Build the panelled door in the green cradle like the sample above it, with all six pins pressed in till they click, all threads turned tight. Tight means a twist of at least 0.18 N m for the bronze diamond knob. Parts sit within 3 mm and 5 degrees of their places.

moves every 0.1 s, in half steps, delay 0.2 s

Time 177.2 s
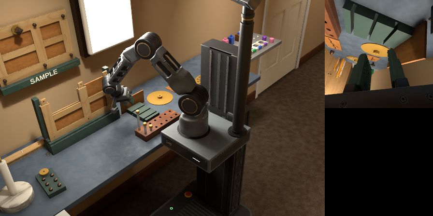C534 R447758651540584537410528533030e482656607

R519488549485524526500
R517486551485524526500
R518486553485526526500
R518484555487526525500
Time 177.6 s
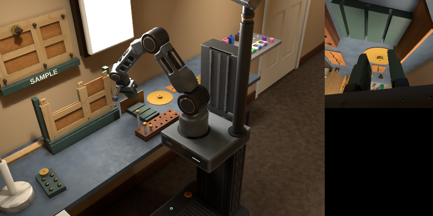C534 R450756661528594521413515547030e489653613

R519484559487524525500
R520490563485524524500
R520500563485522524500
R512514545490518519500
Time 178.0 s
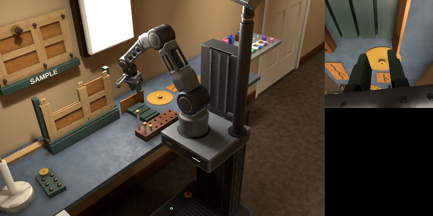C534 R454753673512599507421505562030e495654620

R505524521492512512500
R501520504497506505500
hold
hold
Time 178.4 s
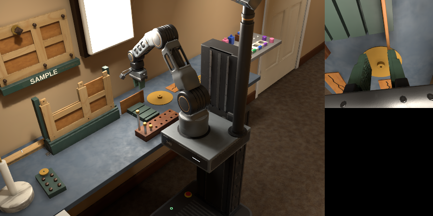C534 R457756681501600499429501570030e497657626

hold
R477512489
R454526477
R441534472
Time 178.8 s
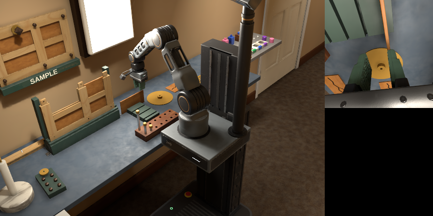C534 R456756681500600499429501570030e496657625

R445532473
R468530483
R488532492
R500532500498500502500
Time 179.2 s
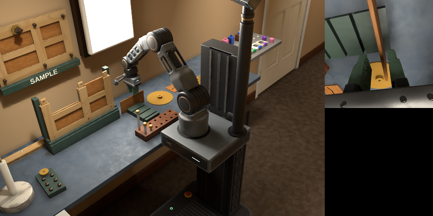C534 R445763676501600499429501570030e489661626

R502532500
R500518500
R500506500
hold
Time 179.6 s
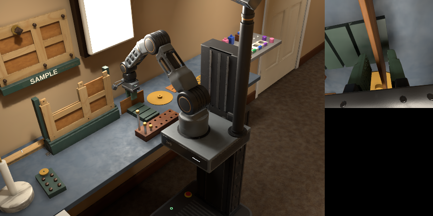C534 R445770675500600498429501570030e487664628

R502500500500500500470
hold
hold
hold
hold
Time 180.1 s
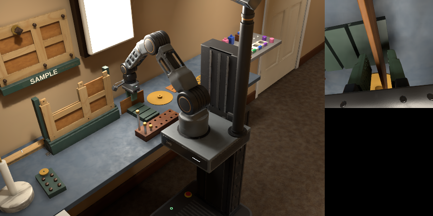C534 R445770675500600499429501570029e487664628

hold
hold
hold
hold
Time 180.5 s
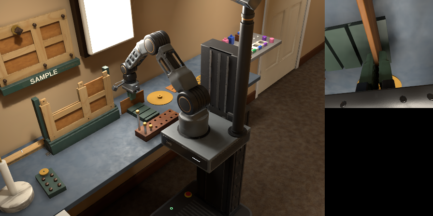C534 R445770675500600499429501570005e487664628

hold
R500484500
R500466500
R500448500
R502436500
R511418494
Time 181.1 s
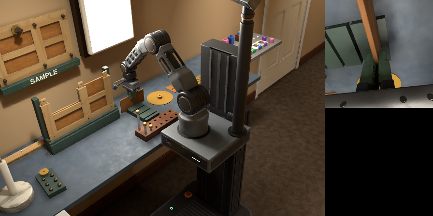C534 R445767675500600499429501570005e488663627

R523402485
R535398480503498497500
R541400481505496497500
R541402489507496496500
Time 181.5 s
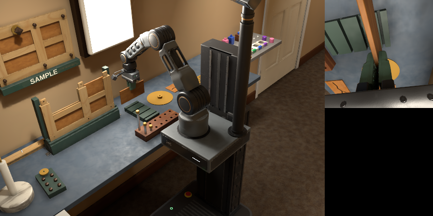C534 R448747673500600499429500570005e497651617

R536402496507496496500
R525422503
R513446505502500498500
R505474505
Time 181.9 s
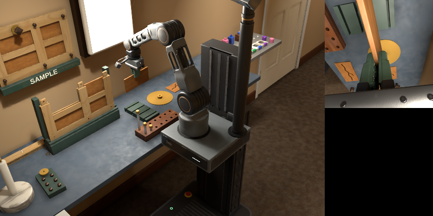C534 R456726671502600504427498568005e506644608

hold
hold
hold
hold
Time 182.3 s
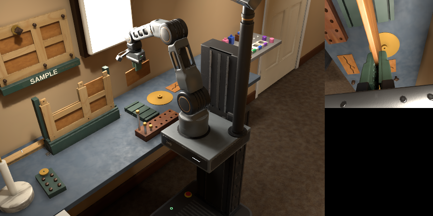C534 R457721672503600505427499568005e507644608

B505500500
B513500500
B522500500
B531500501
B540500501
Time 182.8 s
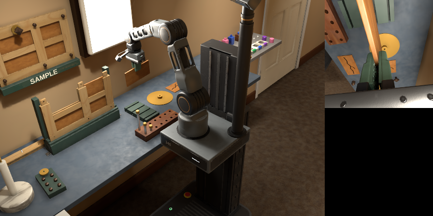C534 R456722671503600504427499568005e505644606

B548500501
B554500501
B560500501
B565500501
